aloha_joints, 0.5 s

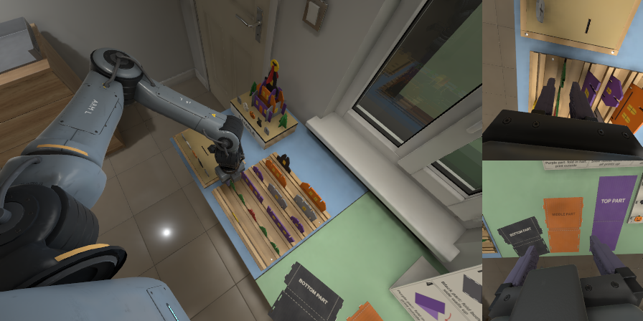R joints -35 129 8 125 -46 9 144, 370 -385 254, 0 0 -100, 0 -100 0, 94. L joints 80 55 -114 111 -62 -17 44, 376 292 92, 0 0 -100, 99 -15 0, 28. Torso joints 549. Base. Head 47 63. Camera 203 47 837, 31 34 -89, 74 -68 0
[1.388, 0.964, -1.984, 1.936, -1.075, -0.289, 0.772, 0.30, -0.604, 2.249, 0.148, 2.177, -0.810, 0.159, 2.505, 1.00, 0.549, 0.000, 0.000, 0.000, 0.828, 1.098]

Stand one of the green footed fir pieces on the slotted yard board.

[1.344, 0.941, -1.991, 1.888, -1.031, -0.305, 0.742, 0.30, -0.604, 2.249, 0.148, 2.177, -0.810, 0.159, 2.505, 1.00, 0.549, 0.000, 0.000, 0.000, 0.827, 1.098]
